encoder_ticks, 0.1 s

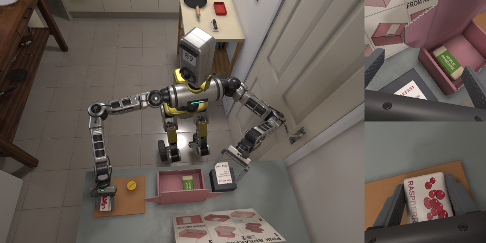R joints 60 90 -70 92 -105 36 21, 496 -561 884, 70 -13 -71, -19 -98 0, 56. L joints 83 37 -60 106 80 -65 14, 510 22 1071, 47 -65 -61, -81 -59 0, 110. Torso joints 333. Base. Camera 724 -302 2018, -47 18 -86, 24 97 6
2726,3077,1250,3092,856,2456,2285,56,2996,2467,1367,3251,2956,1307,2202,110,333,0,0,2048

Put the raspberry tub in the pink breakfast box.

2726,3077,1250,3092,856,2456,2285,46,2996,2467,1367,3251,2956,1307,2202,110,333,0,0,2048
